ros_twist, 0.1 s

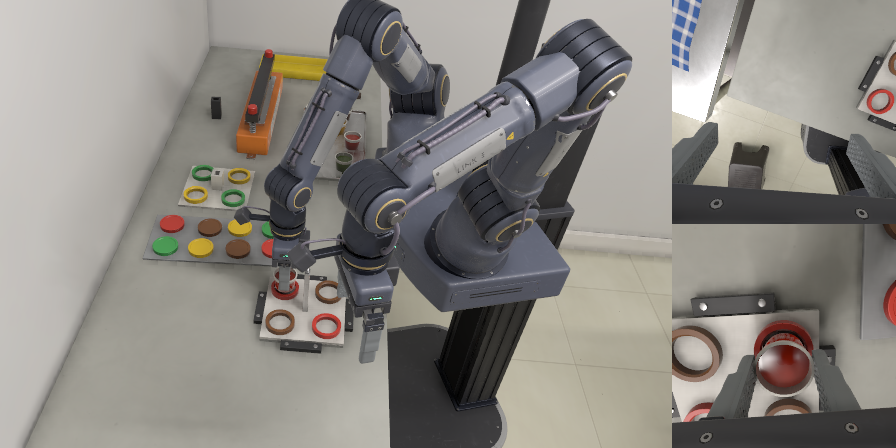R 404 61 59, 0 0 -100, -26 -97 0, 46. L 372 400 301, 0 0 -100, 0 -100 0, 110. Base. Camera 587 934 962, -23 -73 -65, -97 24 8

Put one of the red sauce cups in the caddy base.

right_twist: {linear: {x: 0.000, y: -0.001, z: -0.026}, angular: {x: 0.00, y: 0.00, z: 0.00}}
right_gripper: {position: 0.044}
left_twist: {linear: {x: 0.000, y: 0.000, z: 0.000}, angular: {x: 0.00, y: 0.00, z: 0.00}}
left_gripper: {position: 0.110}
cmd_vel: {linear: {x: 0.000, y: 0.000}, angular: {z: 0.00}}
